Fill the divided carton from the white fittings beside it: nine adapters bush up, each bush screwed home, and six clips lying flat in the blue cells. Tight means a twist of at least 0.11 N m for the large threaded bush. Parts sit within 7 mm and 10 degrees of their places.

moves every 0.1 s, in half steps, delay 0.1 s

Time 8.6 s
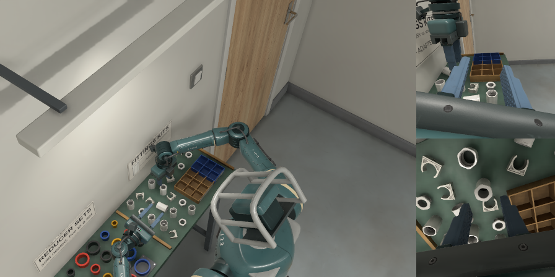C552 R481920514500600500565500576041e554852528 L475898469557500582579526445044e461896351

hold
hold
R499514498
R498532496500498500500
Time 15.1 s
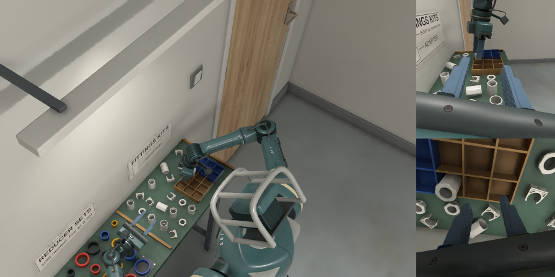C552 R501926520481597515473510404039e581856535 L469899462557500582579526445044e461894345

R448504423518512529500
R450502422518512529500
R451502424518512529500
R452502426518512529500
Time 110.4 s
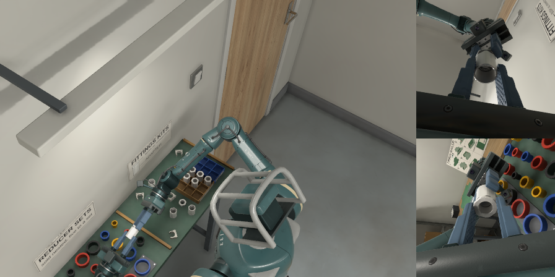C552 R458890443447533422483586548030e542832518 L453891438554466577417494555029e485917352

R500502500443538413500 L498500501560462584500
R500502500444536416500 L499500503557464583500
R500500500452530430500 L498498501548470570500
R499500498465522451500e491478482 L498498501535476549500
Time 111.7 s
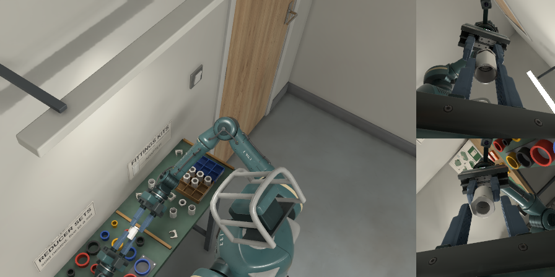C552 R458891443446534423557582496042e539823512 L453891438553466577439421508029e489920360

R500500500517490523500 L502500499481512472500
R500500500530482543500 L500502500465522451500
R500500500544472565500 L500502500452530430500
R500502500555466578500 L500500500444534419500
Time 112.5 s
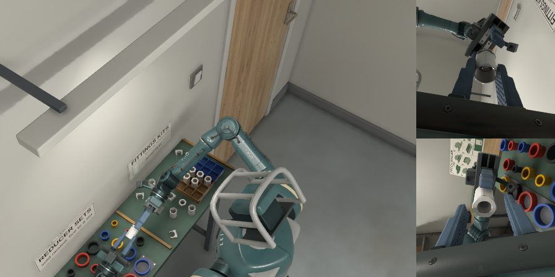C552 R458891443446533422469578555052e543834519 L453891438554466577423518562029e482915349

R500500500555466579500 L500502500440536416500
R501500502556464581500 L502500499442536415500
R501502502556464581500 L500500500442536415500
R500502500556466581500 L500500500440538416500
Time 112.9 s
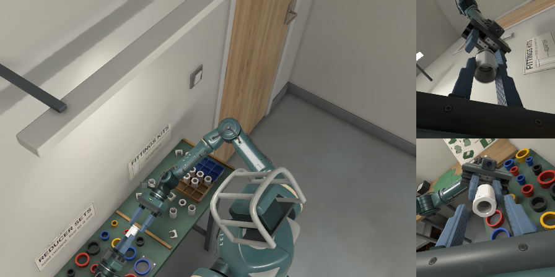C552 R458891443447533422422516560052e545840522 L453891438554466577474580554029e477910343

R502500499556466581500 L499500498440536416500
R502500499558464580500 L499500498439536415500
R500500500556464581500 L500500500440538416500
R500502500556464581500 L500500500442538415500
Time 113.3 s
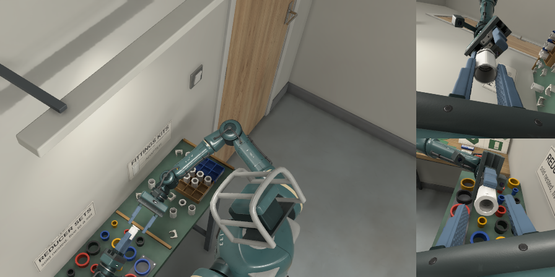C552 R458891443447534422422445529052e547846524 L453891438554466577542590510029e472904339

R501502502556466581500 L500500500440536416500
R500500500548470570500 L500500500447532426500
R500500500537476553500 L500500500458526441500
R500502500523486531500 L500502500472518460500
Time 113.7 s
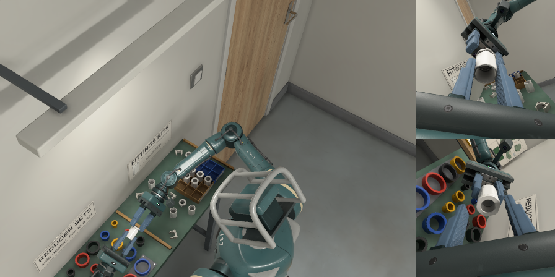C552 R458891443447534423463408485052e548851525 L453891438554466577581547464029e468898336

R500500500509494513500 L500500500
L500500500498502496500
hold
R500500500499502498467 L500500500
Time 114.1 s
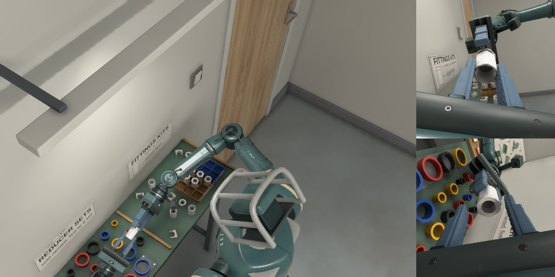C552 R458891443447534423474406477052e548851525 L453891438554466577584533456029e467898336

hold
hold
hold
hold
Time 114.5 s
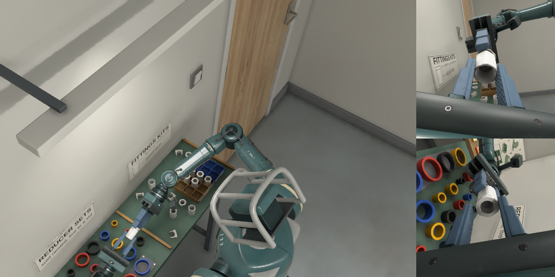C552 R458890443446534423473406477031e548851525 L453892439554467577583533456029e467898336

hold
R501504502494504489500 L500496500509494509500
R501504502482510474500 L500496500521486527500
R500504500469518455500 L500498500537478548500
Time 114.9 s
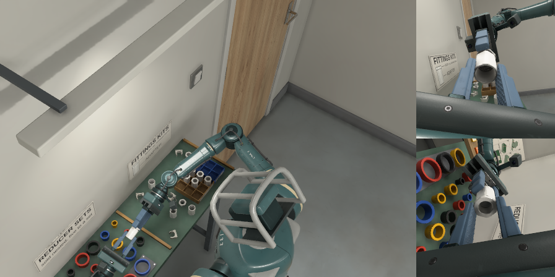C552 R458890443447534423468407482030e548850525 L453891439554467578582540460029e468898336

R502506499457528437500 L499498498550472569500
R502504499450532427500 L500498500557466578500
R500504500448532423500 L500498500559464582500e528534519
R500504500450530422500 L500498500560464584500
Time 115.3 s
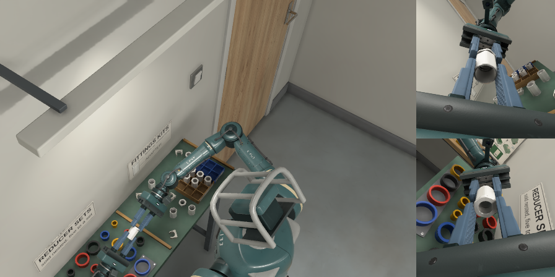C552 R458890443446533423430432521030e547847524 L453891438553466578553585500029e473905339

R502504499450530422500 L500498500560466584500
R502504499448530423500 L500498500557466583500
R502504499447530422500 L500498500557466583500
R502504499447530422500 L500498500560464584500
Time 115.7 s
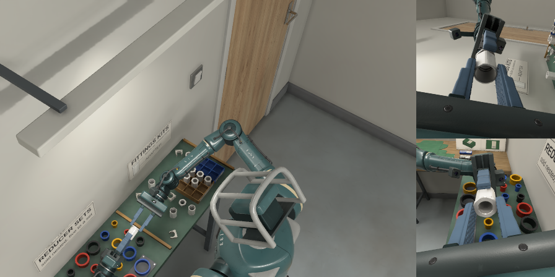C552 R458890443446533423417492555030e545842523 L453891438553467578488588546029e478910343

R502504499448530423500 L500498500560464584500
R500504500447532422500 L500498500560464584500
R500502500447534422500 L500500500560464584500
R497502499447534422500e484462479 L500500500560464584500
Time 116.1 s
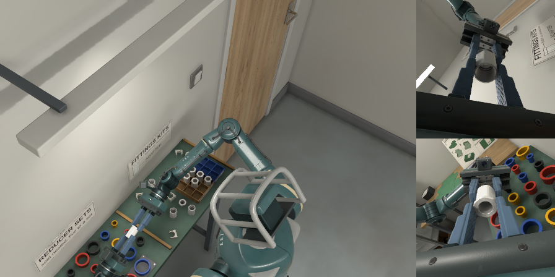C552 R458891442447533422446558561030e543836520 L453891438553466578431535563029e483915349

R497500499448532423500 L501500502559464582500
R497500499453530432500 L501500502554466576500
R499500498461526444500 L501500502545472564500
R499500498470520457500 L501500502535478549500
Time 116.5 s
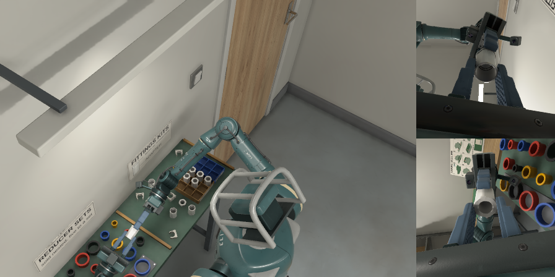C552 R458891442446533423500592540030e541829516 L453891438553466577416466543029e487919355

R499500498479514468500 L501500502525484534500
R499500498483510477500 L501500502518488525500
R501500497489506483500 L501498502512492519500
R499500498493504490500 L499498503508494511500
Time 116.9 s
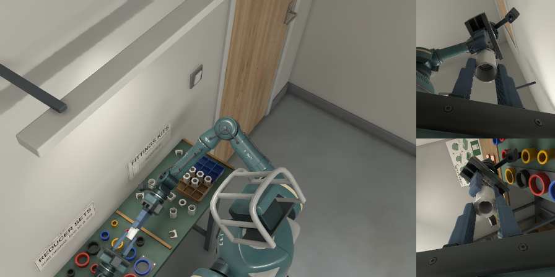C552 R458891442446534423524594524030e540827515 L453891438554466577424440526029e488920357

R499500498494504492500 L498500501506496508500
L501500502504496507500
hold
R502500499499500498500
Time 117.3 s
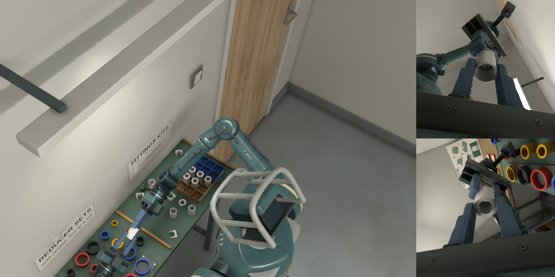C552 R458891442446534423528594521030e540827515 L453891438554466577427435522029e488920358

hold
hold
L498500501501500502513
hold
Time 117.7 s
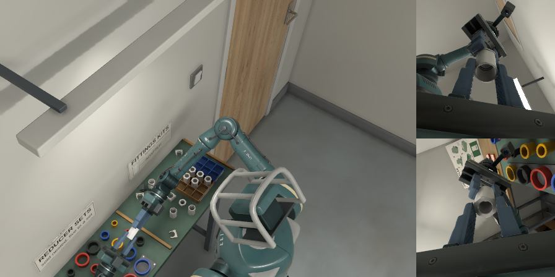C552 R458891442446534423528594521030e540827515 L453891438554466577427435522029e488920358

hold
hold
R505496509
R514490522
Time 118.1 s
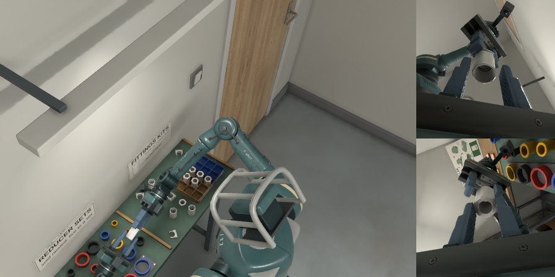C552 R458891442446534423529593521030e540826515 L453891438554466577427435522042e488920358

R522486533
R526484536e534490521
R519488528512492519500e534504525 L500500500488508481503
R508494511536478551500 L500500500464522449500
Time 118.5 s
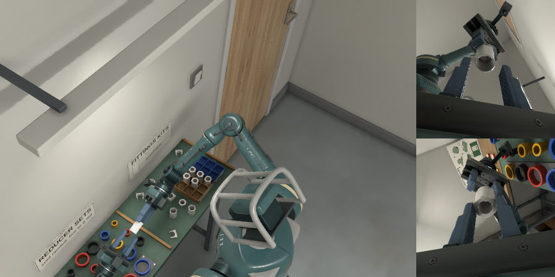C552 R463888449446534423527594522030e547825519 L453891438554466577426436523042e488919358

R503502501552468572500 L500500500447532426500
R500500500555466579500 L500500500444534419500
R500500500556464581500 L500500500443536417500
R500500500556464581500 L500500500443536417500
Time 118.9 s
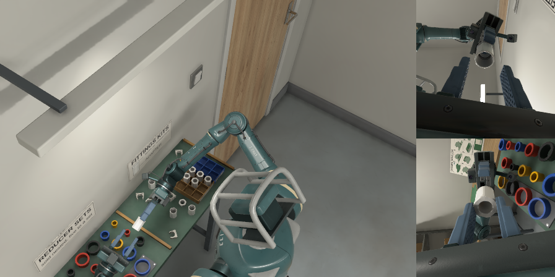C552 R463888450446534423469578555030e550831523 L453891438553466577417497556045e484917351

R498502501556466581500 L499500498441536418500
R500502500556466581500 L502500499441536418500
R500500500557464583500 L500500500443536417500
R500500500557464583500 L500500500443536417500
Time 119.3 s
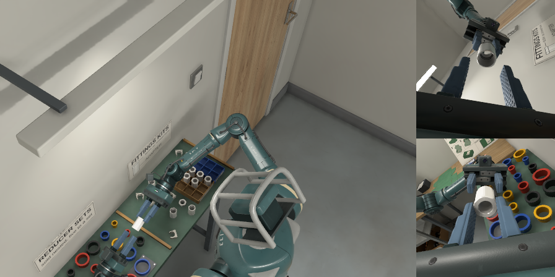C552 R463888450446534423422515561030e552838526 L453891438554466577455566560045e479912345

R510506511548472561500 L500500500441536418500
R527514526534482522500 L500500500441536418500
R542520541528488497500 L502500499443536417500
R551526554528490490500 L499500498443534417500
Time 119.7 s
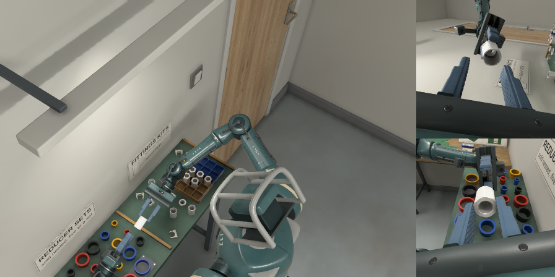C552 R467890454449541424414470542030e556834527 L453891439554466577521594527045e474906340

R557532560531488486500 L499500498442536420500
R560532561531488486500 L500500500442536420500
R560532563533488485500e528448492 L500500500443536417500
R560530563533488485500e529462496 L502500499443536417500
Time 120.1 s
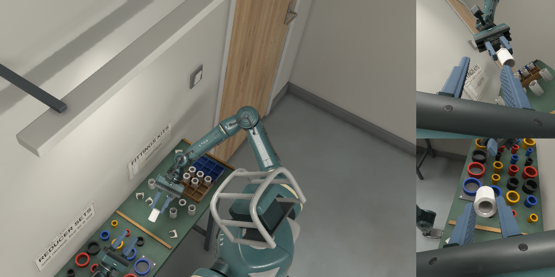C552 R479896467460561432408470527030e563822526 L453891438553466577574564477045e469900337

R560530563534490487500e530470498 L500500500441536418500
R560532563532490488500e531478499 L500500500442536420500
R559530564531488486500e530482500 L500500500443536417500
R559528564533488485500e528488501 L500500500443536417500
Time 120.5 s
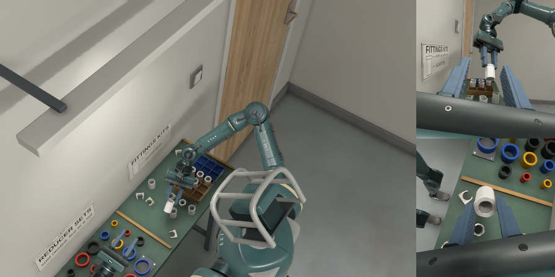C552 R493903481472580446404474512030e570817526 L453891438553466577581494442045e465894335

R560528566534488487500e528490501 L500500500443536417500
R560530566534490487500e530498505 L500500500444536419500
R560528566533490485500e532508510 L500500500444536419500
R560528566533488485500e533514512 L500500500441536418500
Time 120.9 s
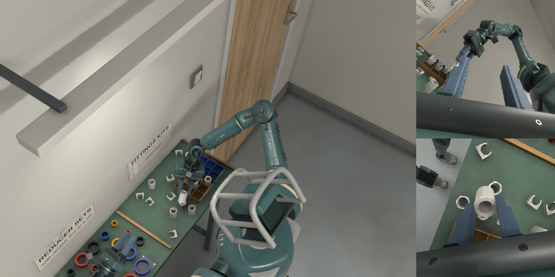C552 R506909495484593466401483499030e577817527 L453891438553466577538428442045e462889334

R559526568532488488500e536518513 L500500500441538418500
R559526568532488488500e536520513 L500500500443538417500
R555524561532490488500e531520511 L500500500455528436500
R548520552527490488500e525520509 L500500500479512468500
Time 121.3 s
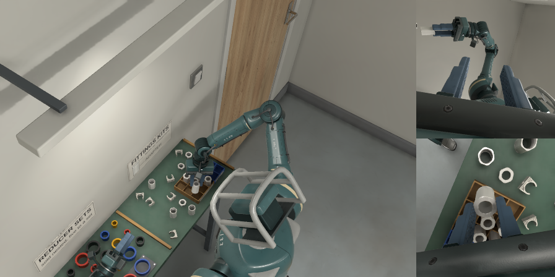C552 R519915510496599488401494487030e585821530 L453891438554466577473406477045e459884335

R533512537519494492500e519514506
R514506518e508506503 L500500500500500500500
Re500502500
hold
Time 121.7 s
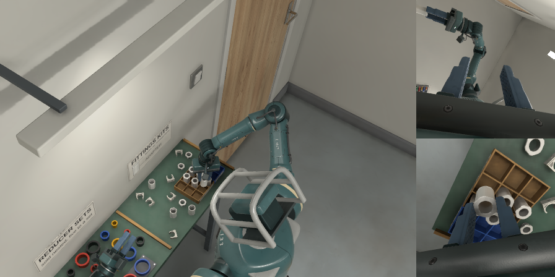C552 R525917516500600499401500483030e587823531 L453891438553466577465408483045e459884335

R499500498500498500500
hold
hold
R500514500e498516505
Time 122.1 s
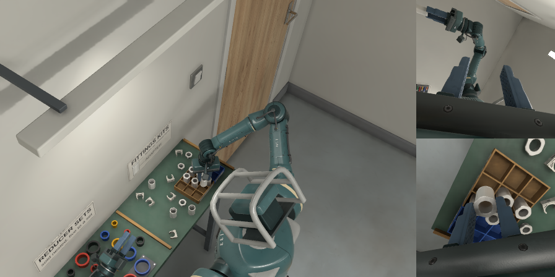C552 R524917516500600499402500482030e587823531 L453891438553466577466408483045e459884335

R500532500e497534511
R500546500e496542514
R500552500501498502500e495544512
R500546500e496542509
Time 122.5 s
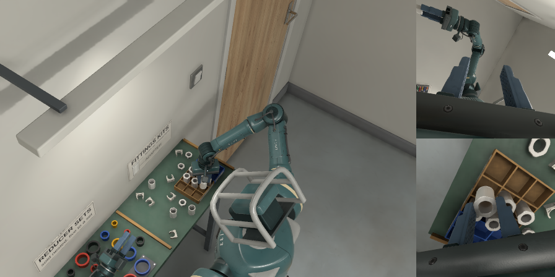C552 R524925516500600499402500482030e586832533 L453891438553466577466408483045e459884335

R497536499e497540508
R498524501e498528505
R500514500498500501510e504516503
R500504500498500501509e508514503
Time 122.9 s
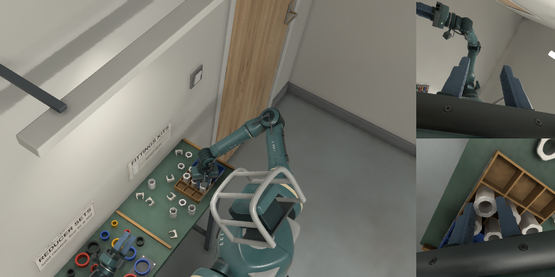C552 R524932516500600500402500481030e586838535 L453891438553466577466408483045e459884335

R500500500e505512502
Re503504501
hold
hold
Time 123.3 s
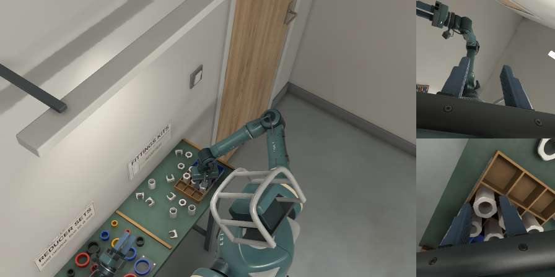C552 R524932516500600499402499481039e587839535 L453891438553466577466408483045e459884335

hold
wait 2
R494474494500502500500e509504500
R484452483500506500500e512510501
R461464460502514499500e469510501
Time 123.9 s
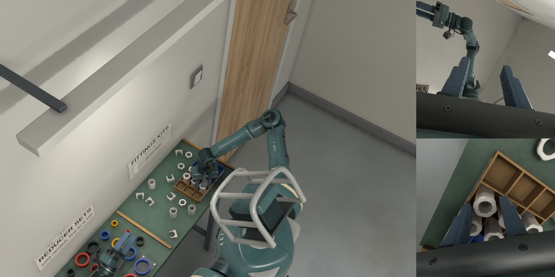C552 R523928515499600499402499483039e588840535 L453891438553466577466408483045e459884335

R438488438502522499500
R425502427500526500500
R424504425500526500500
R425504427500526500500
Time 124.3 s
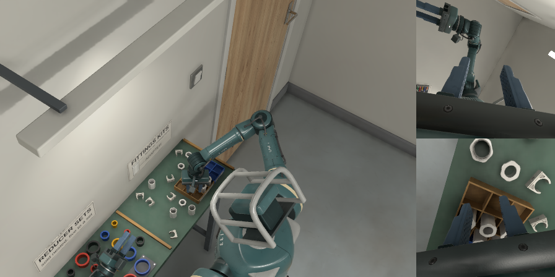C552 R510925502500600500400500499039e569841533 L453891438553466577466408483045e459884335

R426504428500526500500e404500467
R435504437500524500500e416502465
R449502450501518502500e436502468
R472502472501510502500
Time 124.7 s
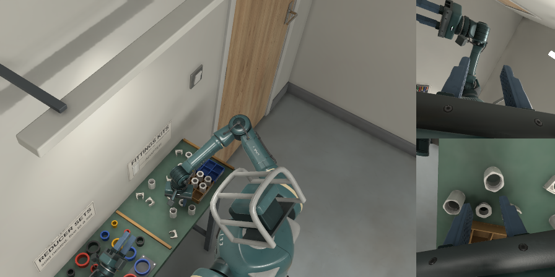C552 R495926487501600500402501517039e550841525 L453891438553466577466408483045e459884335

R491502491
hold
hold
hold
